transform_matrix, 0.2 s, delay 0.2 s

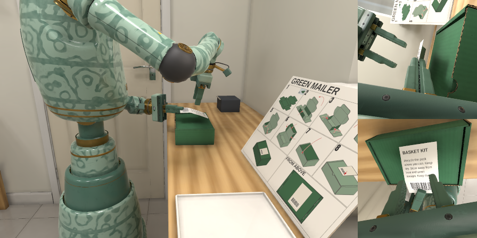R 418 -65 159, -14 27 -95, -11 -96 -26, 40. L 357 -42 113, 83 -55 1, 1 0 -100, 0. Base. Camera 188 -922 346, 17 94 -29, 98 -18 0
right matrix: 0.984 -0.111 -0.138 0.418 -0.070 -0.960 0.271 -0.065 -0.163 -0.257 -0.953 0.159; gripper: 0.040
left matrix: -0.551 0.008 0.834 0.357 -0.834 -0.001 -0.551 -0.042 -0.004 -1.000 0.007 0.113; gripper: 0.000
base: 0.000 0.000 0.000

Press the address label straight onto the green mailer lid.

right matrix: 0.990 -0.124 -0.072 0.431 -0.113 -0.983 0.144 -0.062 -0.088 -0.134 -0.987 0.138
left matrix: -0.559 -0.048 0.828 0.355 -0.829 0.006 -0.559 -0.041 0.022 -0.999 -0.043 0.101
